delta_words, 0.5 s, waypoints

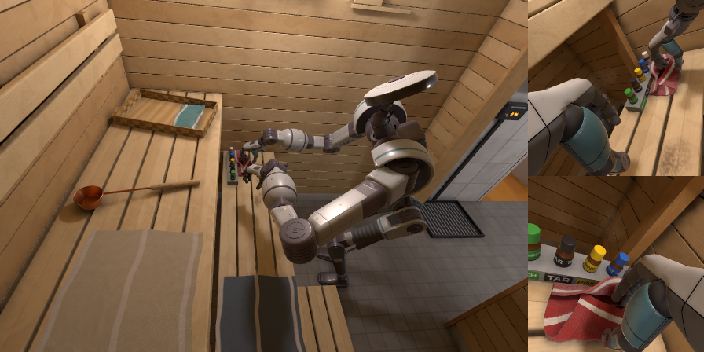R 24 1171 1356, 0 100 1, -93 -1 36, 50, tips 21 23 153, 29 93 155, 6 93 154. L 56 1046 1018, -7 100 6, 75 9 -65, 50, tips 21 -23 153, 30 -93 155, 6 -94 154. Base. Camera 1230, 8 69 72, 99 -11 0

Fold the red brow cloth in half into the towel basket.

R right 3 down 19 tipaway 0 open 1t500500500i500500500m500500500 L open 1t500500500i500500500m500500500 B500500500
